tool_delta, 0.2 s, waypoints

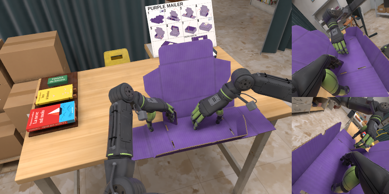R 208 645 579, -1 100 7, -98 0 -21, 76, tips 14 1 124, 19 99 125, 3 87 124, -13 92 122, -28 93 108. L 23 605 555, 14 99 0, -88 12 -46, 69, tips 15 -4 124, 22 -88 125, 4 -89 125, -13 -90 121, -27 -92 108. Base. Camera 1461, -4 64 76, 100 6 0

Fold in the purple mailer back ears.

R504497520501502499477t502512500i501489501m501501500r500500500l500500500 L491460522500472493501t501500500i500499500m500500500r500499500 B500500500
